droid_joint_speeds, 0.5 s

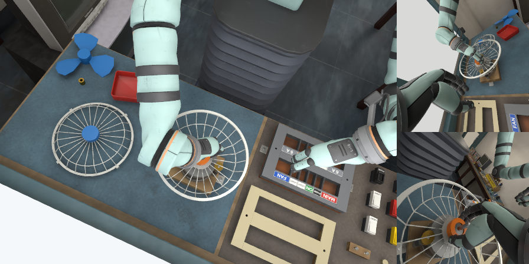R joints 94 13 -127 38 -30 86 37, 512 -17 135, 0 0 -100, -66 75 0, 34, tips 15 15 104, 20 63 105, 6 62 105. L joints 34 29 -4 111 96 -120 25, 475 184 244, 0 0 -100, -61 79 -1, 21, tips 12 -23 104, 20 -56 106, 5 -56 105. Torso joints 298. Base. Camera 714 -15 756, -38 -5 -93, -38 92 11

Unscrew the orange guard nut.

[0.00, 0.00, 0.00, -0.01, 0.00, 0.01, 0.00, 0.46, -0.002, -0.079, 0.023, 0.005, 0.043, 0.008, 0.002, 0.040, 0.012, 0.00, 0.00, 0.00, 0.00, 0.00, 0.00, 0.00, 0.73, 0.000, 0.000, 0.000, 0.000, 0.000, 0.000, 0.000, 0.000, 0.000, 0.000, 0.000, 0.000, 0.000]
